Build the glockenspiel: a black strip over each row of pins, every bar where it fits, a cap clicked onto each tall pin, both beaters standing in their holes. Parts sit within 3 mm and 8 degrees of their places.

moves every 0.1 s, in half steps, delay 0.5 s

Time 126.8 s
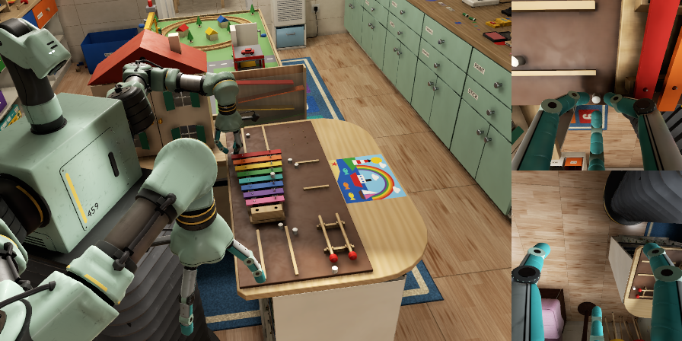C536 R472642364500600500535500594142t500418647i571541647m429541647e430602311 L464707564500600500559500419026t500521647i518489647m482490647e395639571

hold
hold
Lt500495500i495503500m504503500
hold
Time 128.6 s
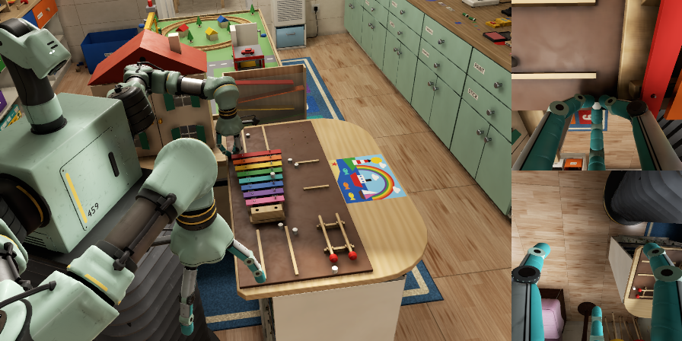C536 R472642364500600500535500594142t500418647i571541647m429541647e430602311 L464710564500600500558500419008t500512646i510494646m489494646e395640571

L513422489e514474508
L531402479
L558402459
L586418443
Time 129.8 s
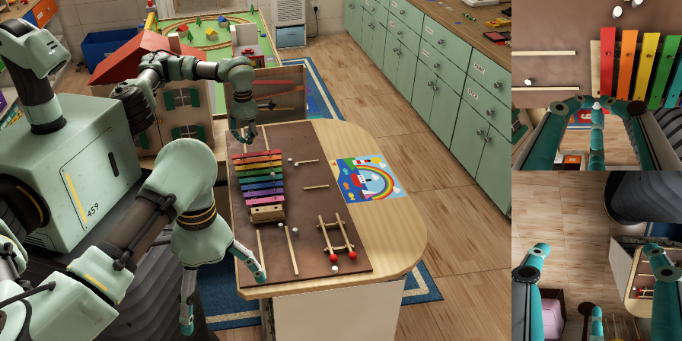C536 R472642364500600500535500594142t500418647i571541647m429541647e430602311 L481691554500600500558500419008t500512646i510494646m489494646e414633574

L501504498
hold
L498498499
Lt500486492i485512489m516508490
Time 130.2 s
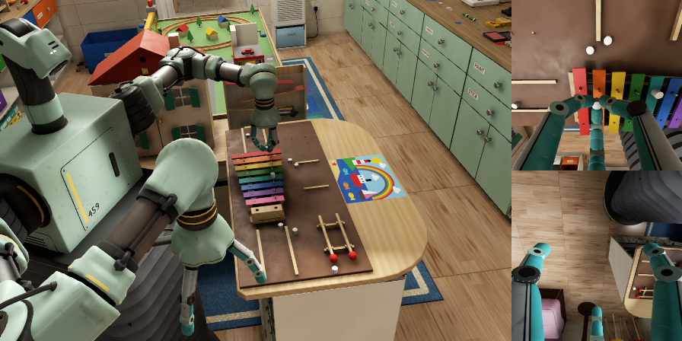C536 R472642364500600500535500594142t500418647i571541647m429541647e430602311 L496694544499600500558501419008t500512646i510494646m489495646e432630573

hold
L498498499
L497500501
L497502501m514510491
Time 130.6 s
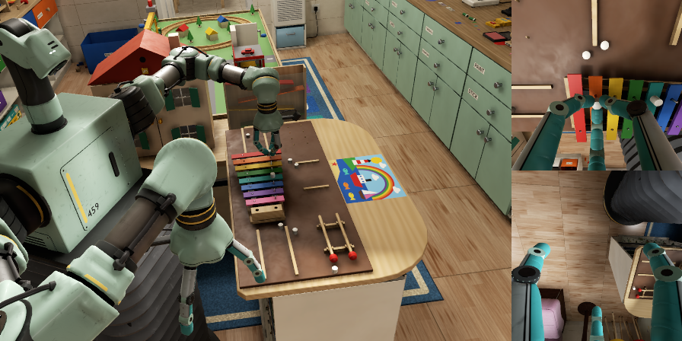C536 R472642364500600500535500594142t500418647i571541647m429541647e430602311 L497696543500600500559500419008t500512646i510494646m490495646e433630572

L497506501
L498506499
L498508499
L498508499
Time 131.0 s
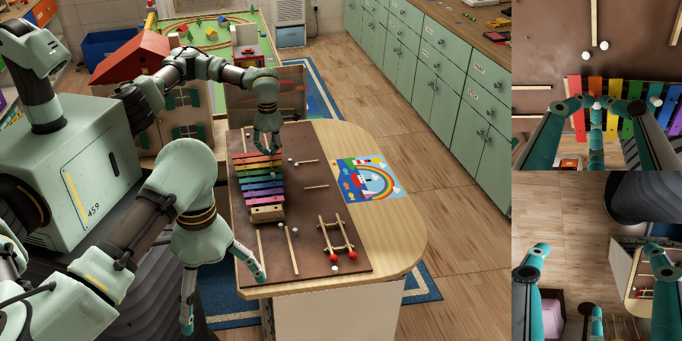C536 R472642364500600500535500594142t500418647i571541647m429541647e430602311 L497696543500600500558500419008t500512646i510494646m490494646e433630572

L497508498
hold
hold
Li485513490m513511491
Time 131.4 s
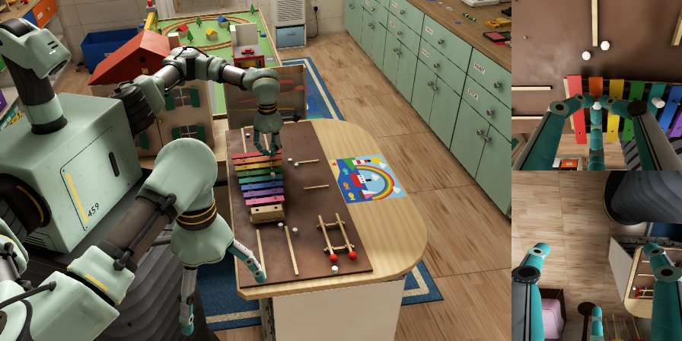C536 R472642364500600500535500594142t500418647i571541647m429541647e430602311 L497697543500600500558500419008t500513646i510494646m490494646e433630572

hold
hold
L498504499t500480488i479516484m519514486
L498510499t500479487i477517482m521515484
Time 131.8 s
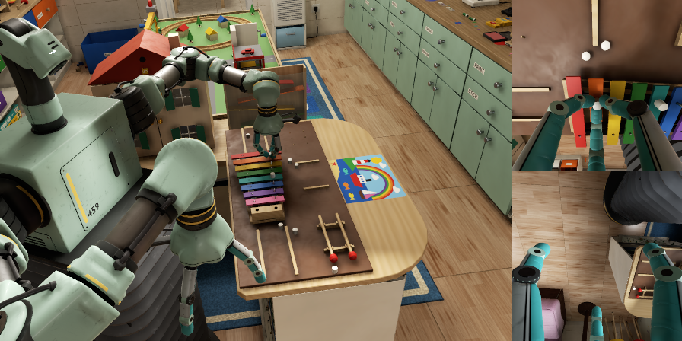C536 R472642364500600500535500594142t500418647i571541647m429541647e430602311 L497699543500600500559500419008t500513646i510494646m490494646e434630572

L498518499
L498520499t500479487m521516484
hold
L497514498
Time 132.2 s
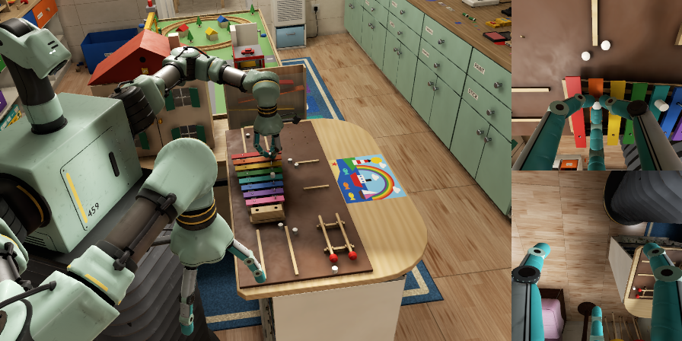C536 R472642364500600500535500594142t500418647i571541647m429541647e430602311 L497699543500600500559500419008t500513646i511494646m490494646e434630572

Lt500481489i475515482m523515483
hold
hold
hold
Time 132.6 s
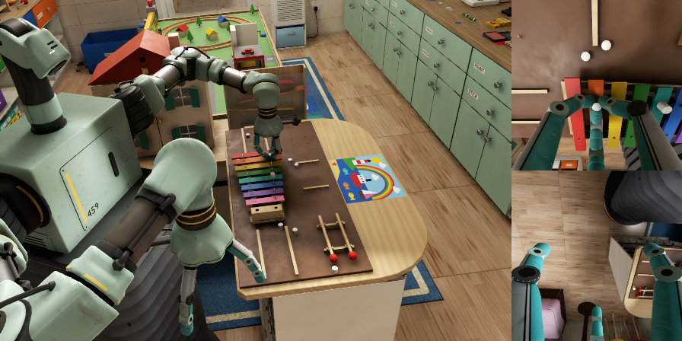C536 R472642364500600500535500594142t500418647i571541647m429541647e430602311 L497701544500600500558500419007t500512645i510494646m491493645e434630572

L497504498t500490495i487508492m512508492e500506500
L497496498t500501500i499500500m501500500
L497494498t500502500i501500500m499500500
L498492499t500503500i502500500m498499500
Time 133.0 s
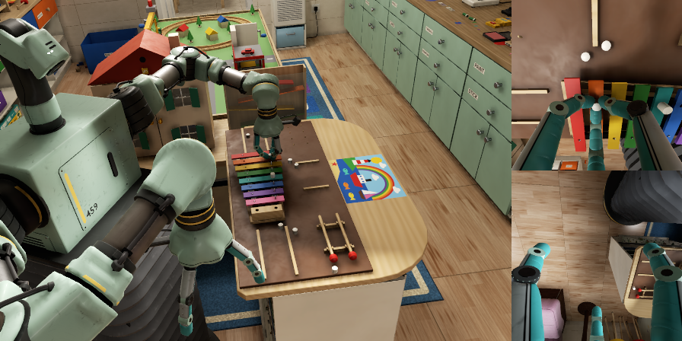C536 R472642364500600500535500594142t500418647i571541647m429541647e431602311 L497701543501600500558500419007t500511645i510494645m491493645e434630572

L498488499t500503500i503499500m497499500
L498482496t500506500i506498500m495498500
L501468482t500505501i506497500m493498500
L508460463t500504501m495499501
L522458425500504500500t500502501i502499501
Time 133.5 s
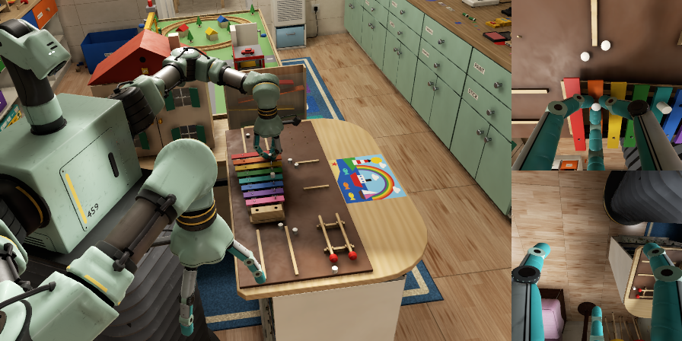C536 R472642364500600500535500594142t500418647i571541647m429541647e430603311 L497701543500600500558500419010t500513645i511492646m490492646e434630572

L534466388500510500500
L543476361500516500500t500501500
L545486346500520500500
L546492340500522500500e642444425
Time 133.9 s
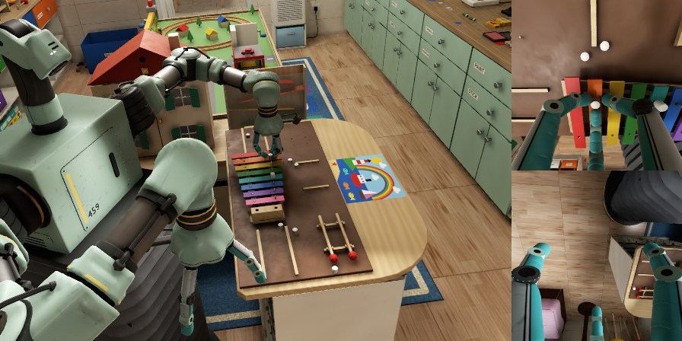C536 R472642364500600500535500594142t500418647i571541647m429541647e430602311 L497699543500600500558500419021t500518646i516490646m485490646e434630572

L547494338500522500500e645444413
L547494338498522499500e641448399
L547496338498522499500
L547498338498524499500
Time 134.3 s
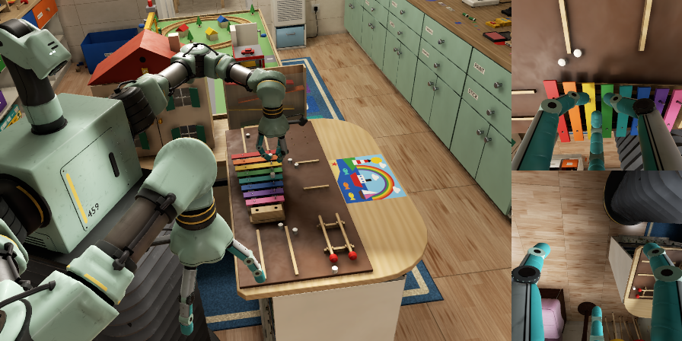C536 R472642364500600500535500594142t500418647i571541647m429541647e430602311 L502694529500600500555500417026t500520646i518489647m482489647e445626569

L547498338498524499500
L547498338498524499500
L546496335498524499500
L546496335498524499500
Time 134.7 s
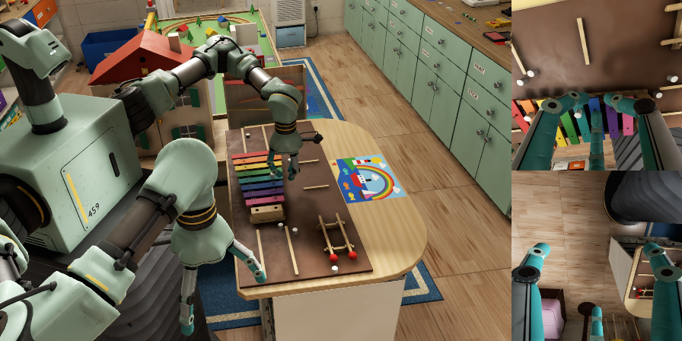C536 R472642364500600500535500594142t500418647i571541647m429541647e430602311 L509693507500600501546501411026t500521646i518489647m482489647e467617557

L548498336498524499500
L547502338500524500500
L546512340500522500500
L542530351498520499500
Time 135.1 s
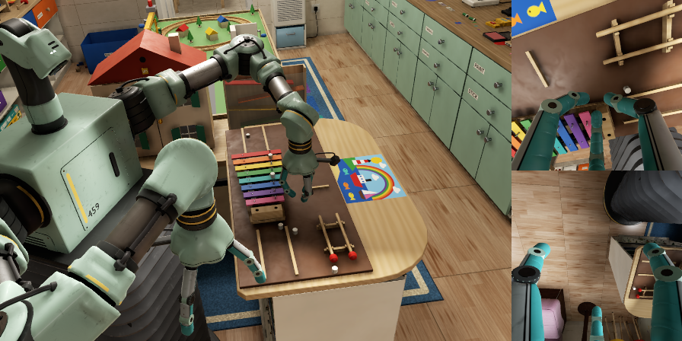C536 R472642364500600500535500594142t500418647i571541647m429541647e430602311 L518693479500600501533501406026t500521646i518489647m482489647e486613538

L536548369498516499500
L526558407
L516558444499506497500
L505542475
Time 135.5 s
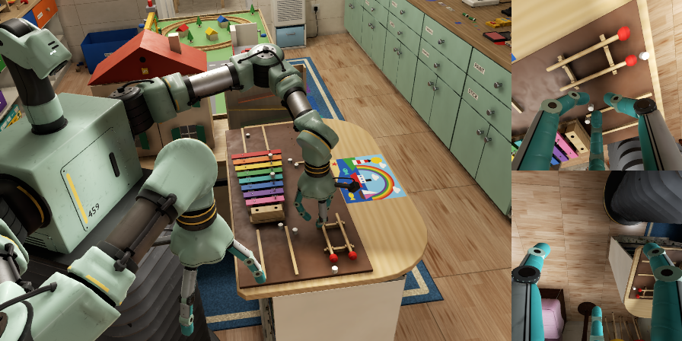C536 R472642364500600500535500594142t500418647i571541647m429541647e430602311 L527693454500600500521500402026t500521646i518489647m482489647e499613515

hold
L498506499
hold
hold
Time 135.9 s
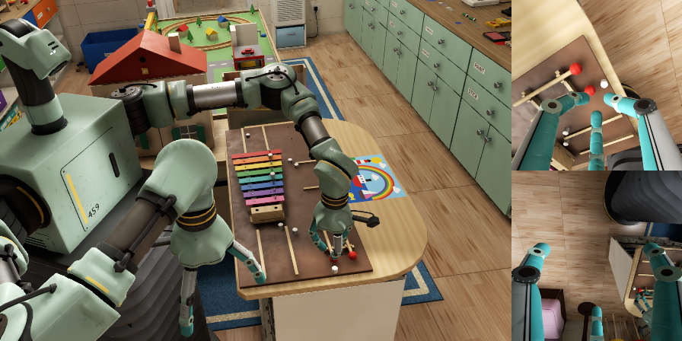C536 R472642364500600500535500594142t500418647i571541647m429541647e430602311 L533699433499600500511500401026t500521646i518489647m482489647e504618493

hold
hold
L498498503
hold
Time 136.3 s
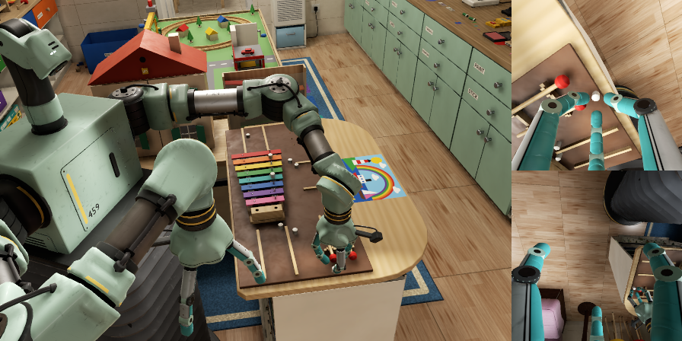C536 R472642364500600500535500594142t500418647i571541647m429541647e430602311 L534705429500600500510500401026t500521646i518489647m482489647e505621489

L498498503
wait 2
L499508502
L499520502
L499528502
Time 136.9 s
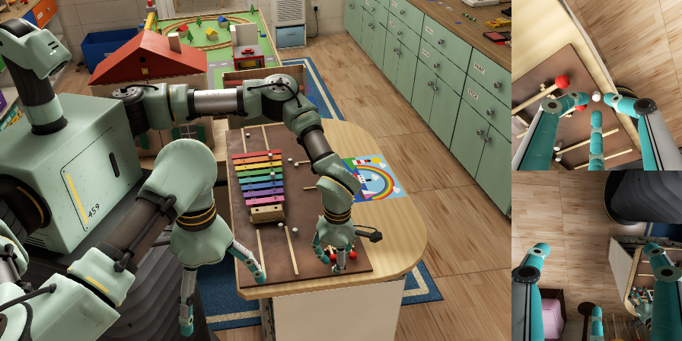C536 R472642364500600500535500594142t500418647i571541647m429541647e430602311 L534705430500600500510500401026t500521646i518489647m482489647e505622489

L497526501
L497518501
hold
hold
hold
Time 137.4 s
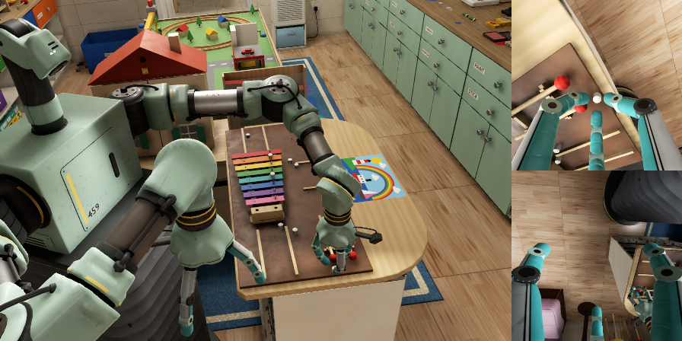C536 R472642364500600500535500594142t500418647i571541647m429541647e430602311 L534707430500600500510500401026t500521646i518489647m482489647e505622489

hold
Lt500496501i495503500m505503500
hold
Lt500495500i495503500m505503500
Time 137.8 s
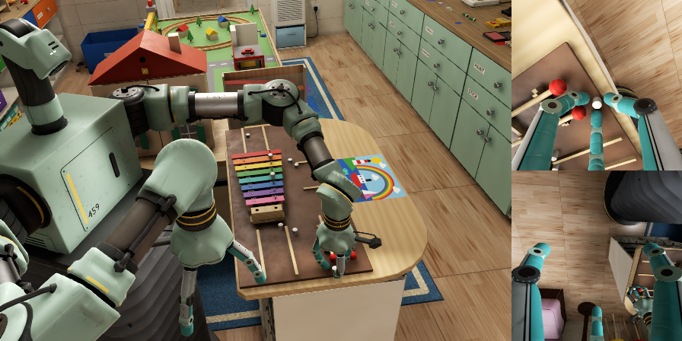C536 R472642364500600500535500594142t500418647i571541647m429541647e430602311 L534710430500600500510500401026t500521646i518489647m482489647e505625489

Lt500494499i495503499m505503499
Lt500494500i495503500m505503500
Lt500495500i495503500m505503500
Lt500497498i496503497m504503497
Lt500492495i489507493m511506493
Lt500487492i483510488m517510488
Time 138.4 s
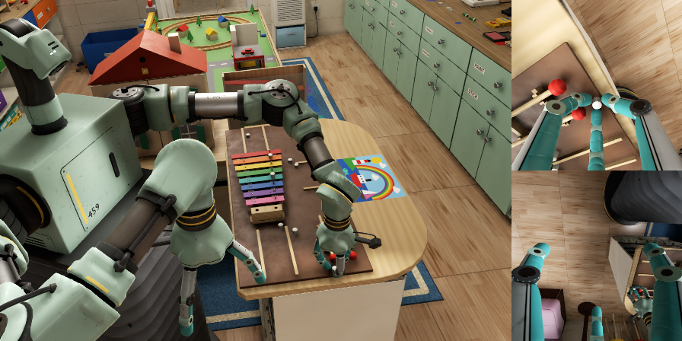C536 R472642364500600500535500594142t500418647i571541647m429541647e430602311 L534710430500600500510500401016t500517647i514492647m486492647e505625489

hold
Lt500487493i483510489
hold
Li484510489
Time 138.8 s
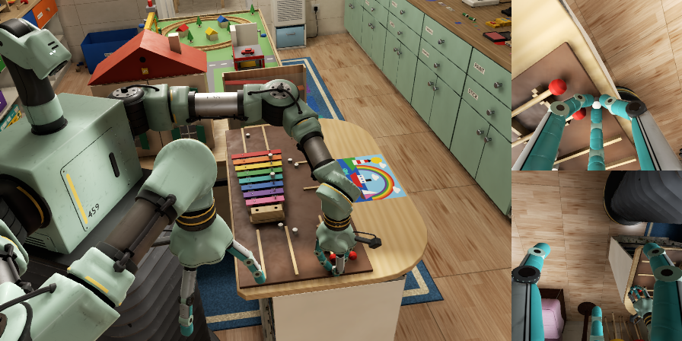C536 R472642364500600500535500594142t500418647i571541647m429541647e430602311 L534710430500600500510500401010t500513648i511493648m489493648e505625489

hold
hold
L496476502
L494452506
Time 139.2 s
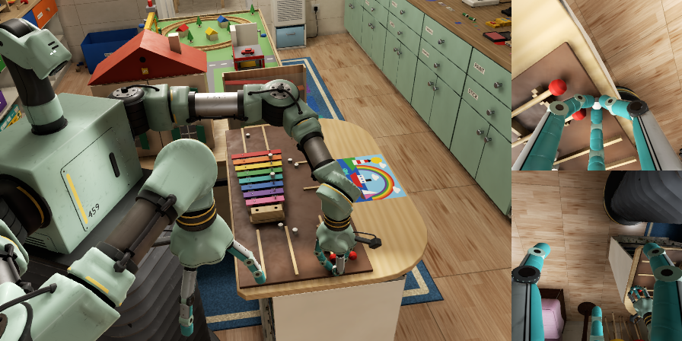C536 R472642364500600500535500594142t500418647i571541647m429541647e430602311 L534710430500600500510500401008t500512646i510494646m490494646e505625489

L485420526
L472402549
L454404580
L438420607
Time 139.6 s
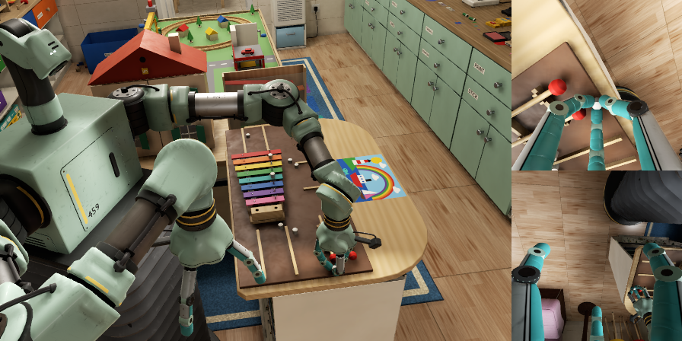C536 R472642364500600500535500594142t500418647i571541647m429541647e430602311 L534710430500600500510500401008t500512646i510494646m490494646e505625489

L426448628
L420468639
L418484642
L415492643e434494635
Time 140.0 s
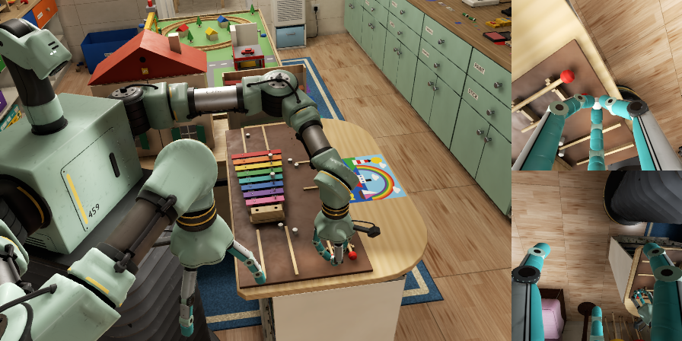C536 R472642364500600500535500594142t500418647i571541647m429541647e430602311 L533701433501600500510500401008t500512646i510494646m490494646e504619494

L416498641e423502638
L416502641e414506630
L419508636
L426516624
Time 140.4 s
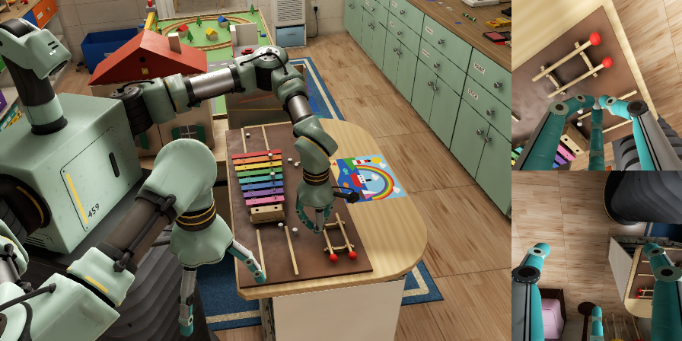C536 R472642364500600500535500594142t500418647i571541647m429541647e430602311 L523691450501600500510500401008t500512646i510494646m490494646e499611514

L442526593
L460532562
L478526531
L488516514
